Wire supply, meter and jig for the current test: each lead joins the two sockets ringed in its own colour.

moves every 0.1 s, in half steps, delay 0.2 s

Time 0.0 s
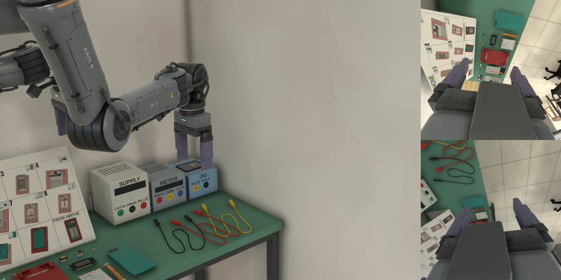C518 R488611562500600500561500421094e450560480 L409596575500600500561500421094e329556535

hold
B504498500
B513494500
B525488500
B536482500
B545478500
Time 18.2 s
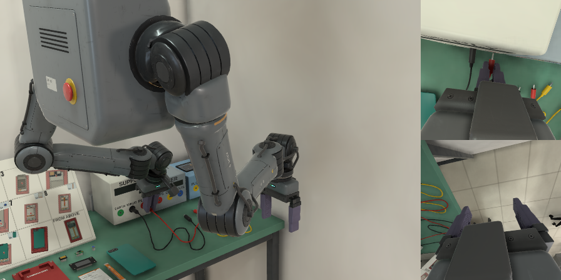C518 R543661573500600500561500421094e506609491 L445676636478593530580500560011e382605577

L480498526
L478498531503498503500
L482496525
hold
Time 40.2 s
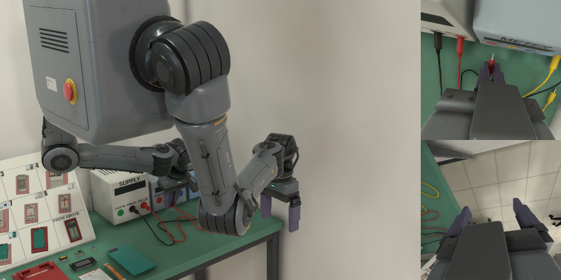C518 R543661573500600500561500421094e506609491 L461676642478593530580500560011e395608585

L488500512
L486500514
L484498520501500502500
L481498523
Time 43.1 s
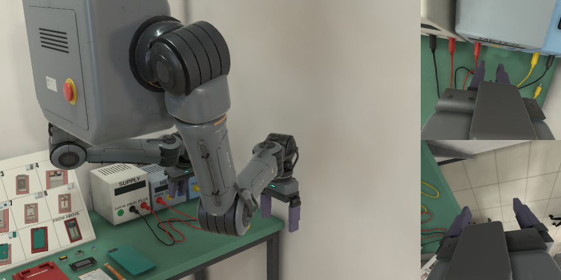C518 R543661573500600500561500421094e506609491 L473669647478592531582500558027e405608592

L601502519499506498500
L598506518500506500500
L596508518500506500500
L592510518499506498500e588480509
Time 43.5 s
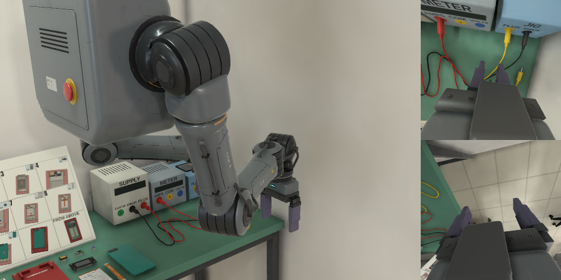C518 R543661573500600500561500421094e506609491 L495670652479592532583500555027e426607597

L575510514499504498500
L554508510
L532504504500502500500
L512502502
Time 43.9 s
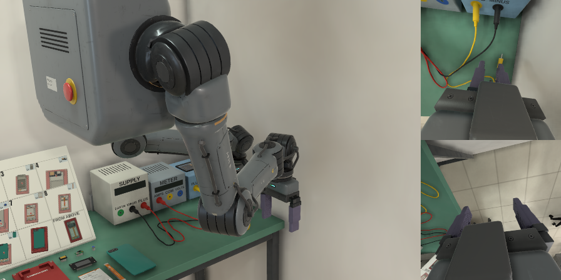C518 R543661573500600500561500421094e506609491 L511672655480593532585500553027e443602599

hold
hold
hold
L499516507500500500508
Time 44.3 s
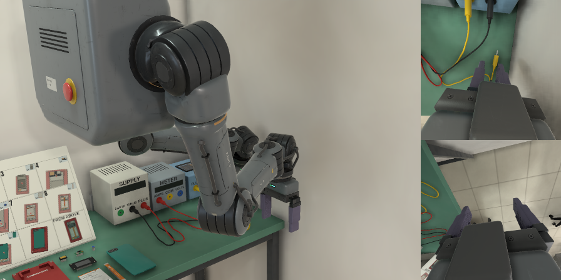C518 R543661573500600500561500421094e506609491 L513672655480593532585500552027e445602599

L497534514
L498542512
L499542509
L498540505
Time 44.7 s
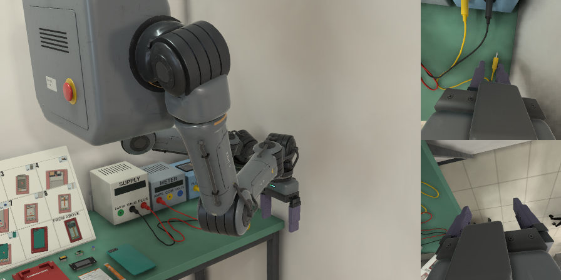C518 R543661573500600500561500421094e506609491 L512680658480593532585500552035e448601598

L501532502
L500518500
hold
hold
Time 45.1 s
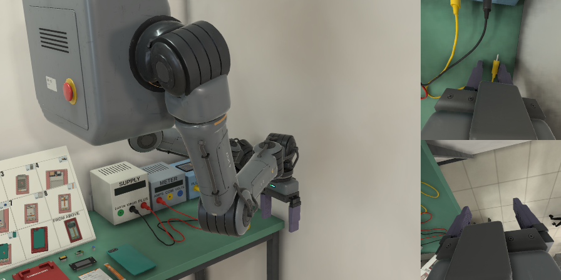C518 R543661573500600500561500421094e506609491 L512685658480593532585500552035e452599598

L500500500
L500500500500500500464
hold
hold
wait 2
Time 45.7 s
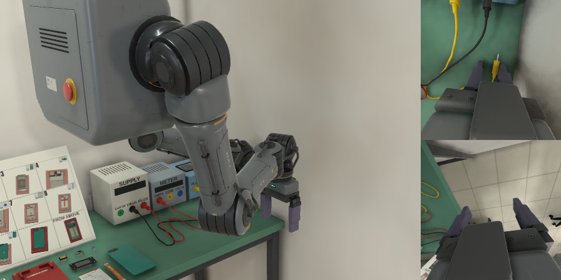C518 R543661573500600500561500421094e506609491 L512685658480593532585500552020e452599598

hold
L500496500
L497476499
L495452498
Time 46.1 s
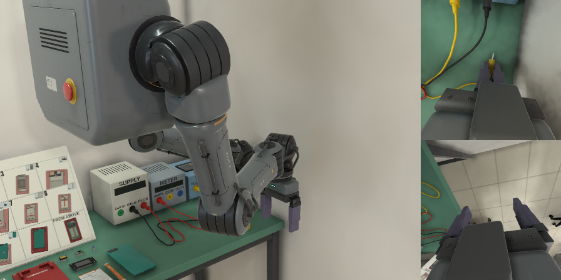C518 R543661573500600500561500421094e506609491 L512685658480593532585500552011e452599598

L488434496
L479428496500498500500
L448448489500494500500
L416476481500492500500
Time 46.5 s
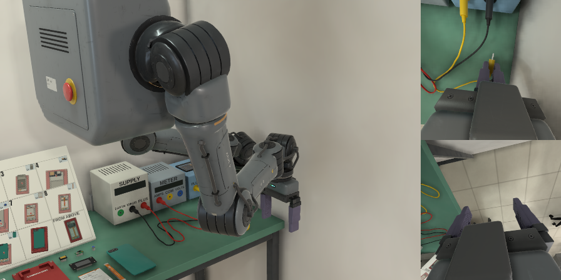C518 R543661573500600500561500421094e506609491 L510672657481593532585500552011e442602599

L399494475501494502500
L396500474501494502500
L399502475498492501500
L401504476498492501500
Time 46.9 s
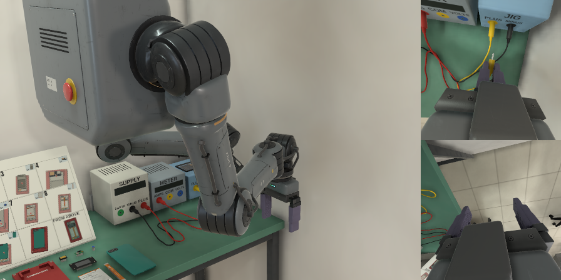C518 R543661573500600500561500421094e506609491 L493668653479593532583499556011e421607597

L416516481501494502500
L437530489501496502500
L467536499
L488534503
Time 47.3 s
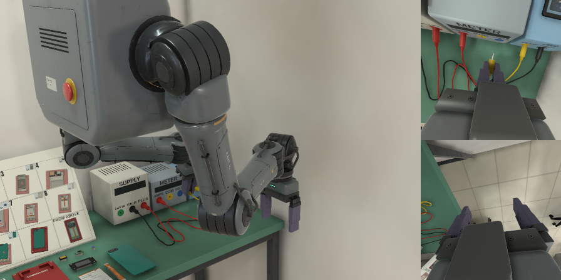C518 R543661573500600500561500421094e506609491 L473671648477593530580500560011e406608591

L499520503
hold
hold
hold
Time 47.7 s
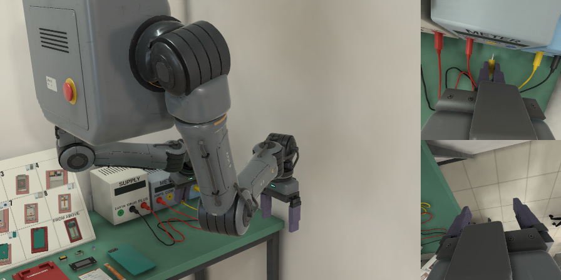C518 R543661573500600500561500421094e506609491 L470676648477593530580500560011e406609589

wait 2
L490500502
L481500506
L478500509
L482500510
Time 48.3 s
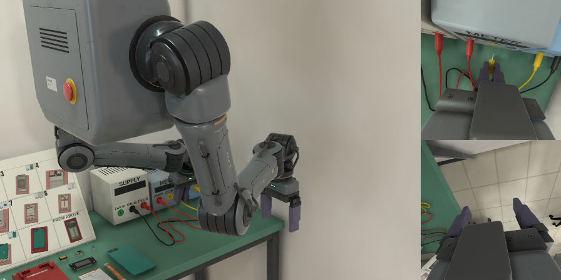C518 R543661573500600500561500421094e506609491 L468676649477593530580500560011e405609589

L486500514
L487500516503500501500
L486500519
L483498522
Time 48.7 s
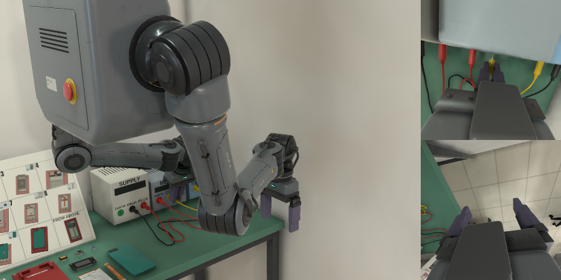C518 R543661573500600500561500421094e506609491 L465676652477592531580500560011e403609588

L478498526
L476498532503498503500
L479498528
L481498523
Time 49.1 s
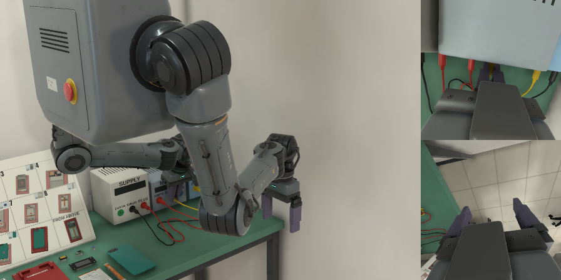C518 R544661572500600500561500421094e506609491 L464676654477593530580500560012e403609587

L488498514505500502500
L497500503
L499500498503498503500
L502500495501498502500
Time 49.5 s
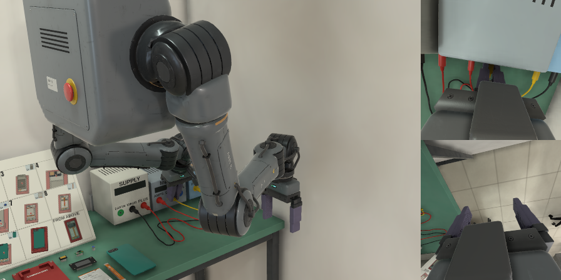C518 R543661573500600500561500421094e506609491 L464676654477593531580500560011e403609588

hold
L502500495500500500500
hold
hold
L502500495500500500529
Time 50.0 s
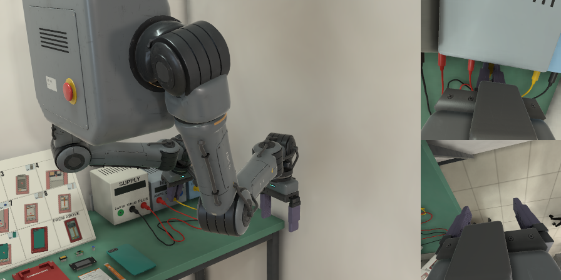C518 R543661574500600500561500421094e506609491 L464676654477592531580500561011e403609588

hold
hold
hold
hold
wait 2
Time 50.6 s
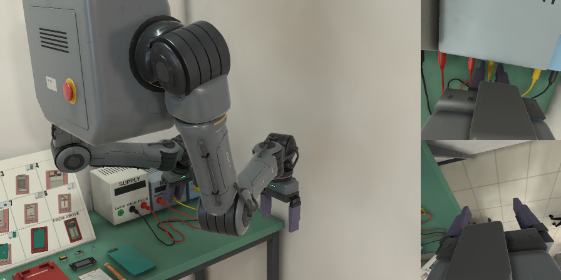C518 R543661573500600500561500421094e506609491 L464676653477592531580500560039e403609588

hold
L503490497
L507472491
L514458481
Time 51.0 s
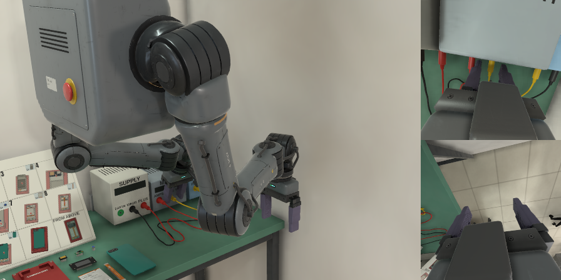C518 R543661573500600500561500421094e506609491 L464676653477592531580500561040e403609589

L522448469
L532444456
L539442449e501492523
L541444446e509494522
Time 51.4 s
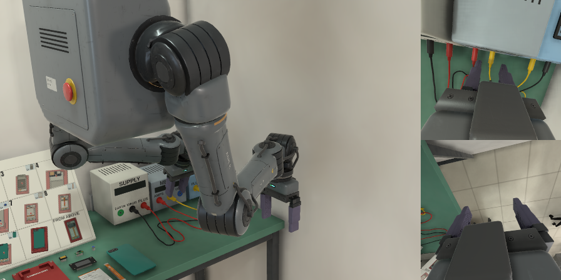C518 R543661573500600500561500421094e506609491 L468666648477592531580499560040e401607593

L539448447498500501500
L533458458
L524470470
L514482481
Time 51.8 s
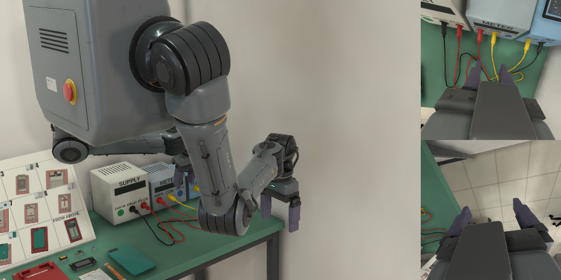C518 R543661573500600500561500421094e506610491 L477654636477592531580500560040e403605598

hold
hold
hold
hold
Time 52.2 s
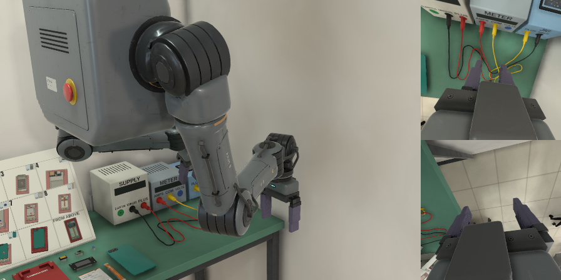C518 R543661573500600500561500421094e506610491 L479651633477592531580500560040e404605599

hold
hold
hold
hold
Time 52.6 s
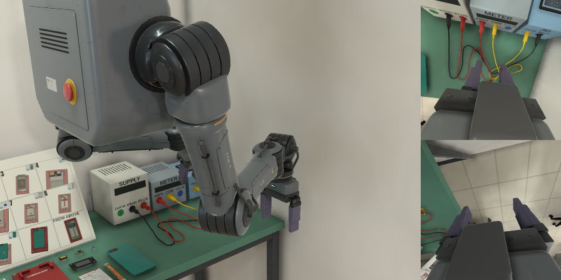C518 R543661573500600500561500421094e506610491 L479651633477592531580500560040e404605599

hold
hold
